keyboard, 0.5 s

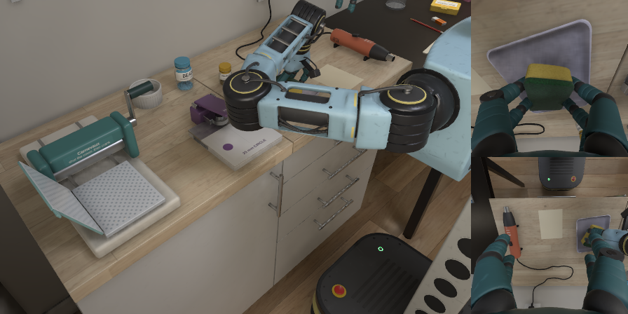R 311 418 1026, 0 100 0, -75 0 -67, 112, tips 19 -66 131, 19 66 131, -19 66 131, -19 -66 131. L 123 622 947, -15 96 23, -84 0 -54, 48, tips 19 31 132, 19 -33 131, -19 -35 131, -19 29 132. Camera 668, -2 69 73, 100 3 0

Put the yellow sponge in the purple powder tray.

L> f6 x15
